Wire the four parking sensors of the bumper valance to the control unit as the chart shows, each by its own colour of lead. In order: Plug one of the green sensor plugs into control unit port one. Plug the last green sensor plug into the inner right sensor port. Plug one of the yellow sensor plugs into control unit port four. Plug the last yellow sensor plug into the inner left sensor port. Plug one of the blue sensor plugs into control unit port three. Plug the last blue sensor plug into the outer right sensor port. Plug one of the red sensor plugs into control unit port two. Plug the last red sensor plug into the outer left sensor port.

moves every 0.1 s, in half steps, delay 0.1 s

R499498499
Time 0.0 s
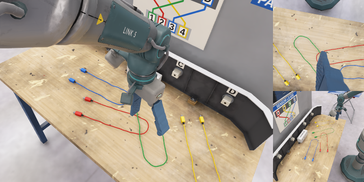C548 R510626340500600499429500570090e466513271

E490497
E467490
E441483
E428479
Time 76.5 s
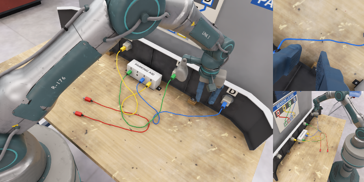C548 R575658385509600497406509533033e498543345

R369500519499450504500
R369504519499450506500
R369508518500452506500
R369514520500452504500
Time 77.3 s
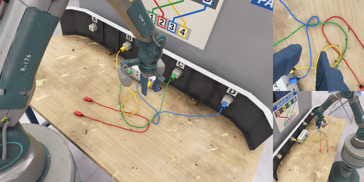C548 R520662392505600502408505462033e472525348

R371526518498452504500
R371526519500452504500
R372530517499452504500
R375534517499452504500
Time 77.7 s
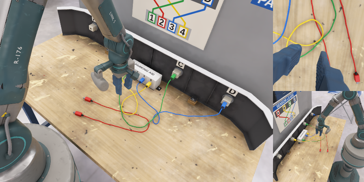C548 R493668396503600502427503432033e461523353

R381546518498452504500
R392560516498452504500
R417564511498460504500
R447558506499472503500
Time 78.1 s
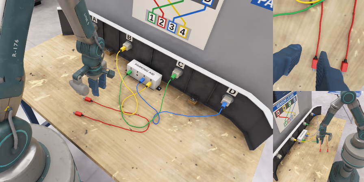C548 R465679399501600500459500409033e451528366

R473540503501484502500
R487520500501494502500
R496506499
hold
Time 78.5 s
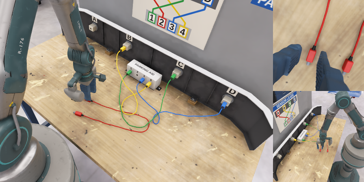C548 R460687400500600499469499405033e451532371

hold
hold
hold
hold
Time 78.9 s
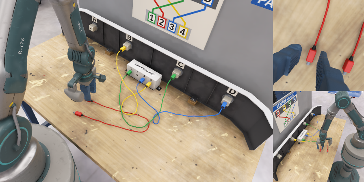C548 R460687400500600500468500405033e451532371

R504500499
hold
R501498497
hold
hold
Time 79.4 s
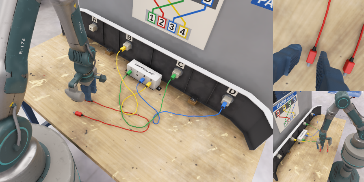C548 R460687400500600500468499405033e451532372

R499506498500502500500
R499516498500504500500
R497524499500508500500
R498528501502508499500
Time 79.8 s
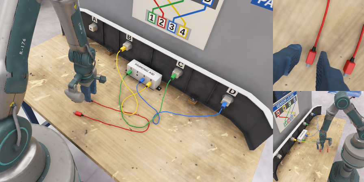C548 R460689400500600499467499406033e452534373

R499522498
R501514497
R502506499
R501504504
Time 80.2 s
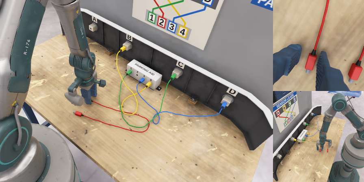C548 R460694400500600500464500407033e453538377

R501502504
R500502500
hold
hold
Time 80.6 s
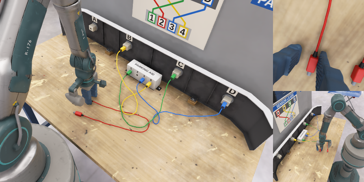C548 R460695401500600500464500407033e453539378

R501498497500502500467
hold
hold
hold
hold
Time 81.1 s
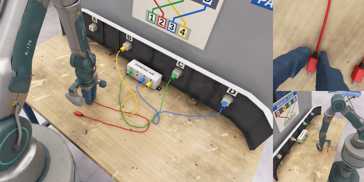C548 R460696401500600500463500407015e453539378

hold
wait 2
R500488500
R503474503500502500500
R513448506500522500500
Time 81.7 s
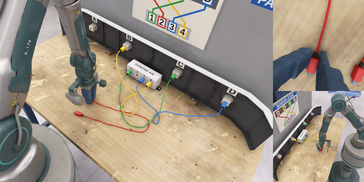C548 R461693402500600500462500407014e453537376

R525426514500544500500
R542420527500562500500
R558430537500574500500
R572446545500580500500
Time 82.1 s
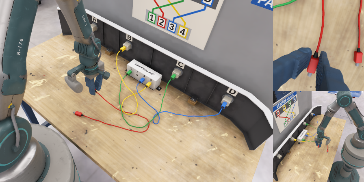C548 R467680406500600500433500426014e452530368

R578458551500580500500
R579470554500580500500
R580476554501580498500
R584482555502582499500
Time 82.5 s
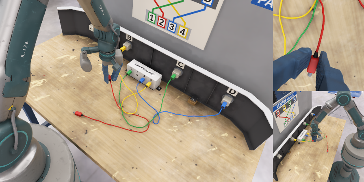C548 R484672418499600499403499478014e458530366

R583490555502582498500
R580508553502580498500
R573528549502576498500
R550558537502562499500
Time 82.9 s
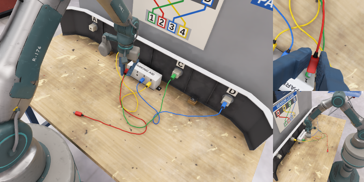C548 R503673431500600499410500543014e469541373

R526578521502544499500
R512568511502522499500
R506542508
R502518503502500499500
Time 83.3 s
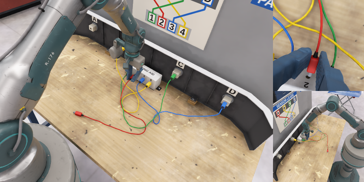C548 R507686435500600499421500561015e473551378

R501506502
hold
hold
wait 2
R503496500
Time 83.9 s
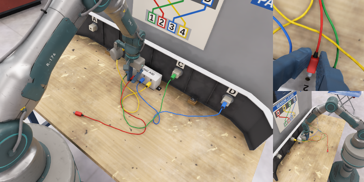C548 R508688435500600500421500561015e474553380

R504496502
R504498502
R505498504
R506498505
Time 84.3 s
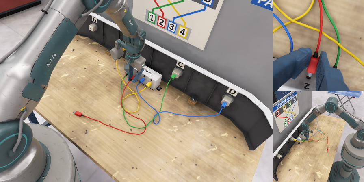C548 R509688436500600500420500561015e474553380

R505496506
R506496508
R507498510
R507498510
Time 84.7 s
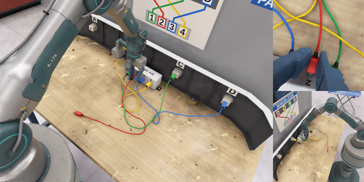C548 R510688438500600499421500561015e475555380

R509498511
R511498514
R512498516
R512498516
